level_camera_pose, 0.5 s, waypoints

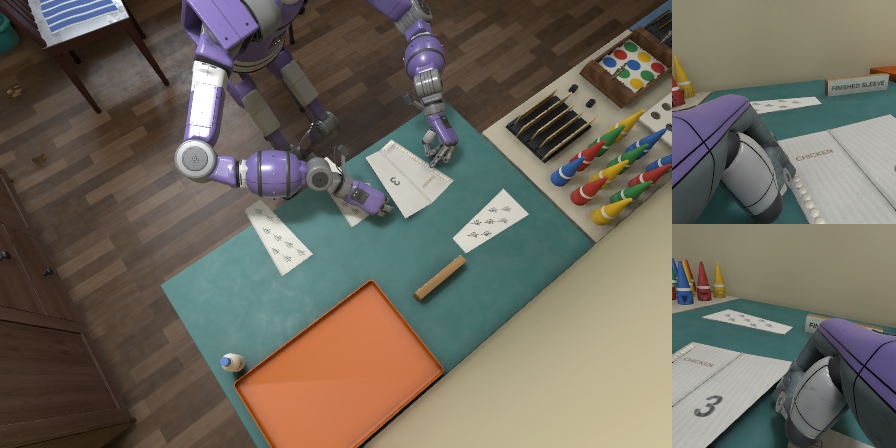R 146 1000 454, 54 81 21, 69 -28 -67, 0, tips 21 44 80, 17 46 124, 6 44 75, -10 40 66. L 286 1008 577, -20 81 -56, -69 29 67, 0, tips 21 -44 80, 17 -48 125, 7 -44 74, -10 -40 66. Base. Camera 1021, 1 93 36, 100 -1 0
R536750363554581521569472433000t500500500i500500500m500500500r500500500 L572752394480581444431529567000t500500500i500500500m500500500r500500500 B500500500

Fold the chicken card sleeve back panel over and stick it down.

R539752366554581521569472433000i499501501r500500501 L571755394480582446431528567000t500499500
